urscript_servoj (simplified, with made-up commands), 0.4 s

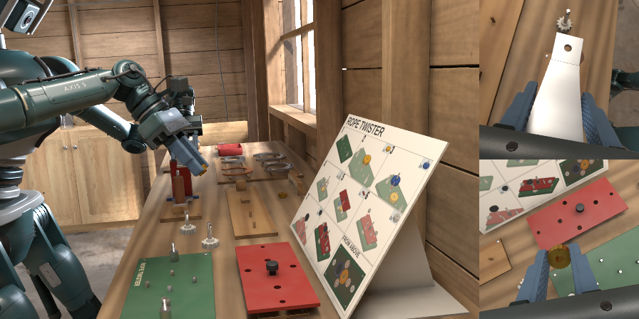R joints 79 56 -74 109 54 -78 -121, 562 -264 209, 61 -7 -79, -10 -99 0, 25. L joints 35 37 -24 112 77 -94 147, 440 139 152, 10 -58 -81, -98 -18 1, 51. Torso joints 440. Base. Camera 726 -1057 381, -11 97 -20, 99 10 -6
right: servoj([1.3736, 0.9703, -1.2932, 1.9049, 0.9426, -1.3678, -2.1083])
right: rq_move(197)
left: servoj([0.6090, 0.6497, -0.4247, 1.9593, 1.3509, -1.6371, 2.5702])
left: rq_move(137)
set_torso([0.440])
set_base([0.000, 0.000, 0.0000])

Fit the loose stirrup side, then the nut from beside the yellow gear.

right: servoj([1.3736, 0.9706, -1.2931, 1.9058, 0.9422, -1.3681, -2.1077])
right: rq_move(255)
left: servoj([0.5586, 0.6558, -0.4321, 2.0217, 1.3297, -1.6156, 2.6017])
left: rq_move(160)
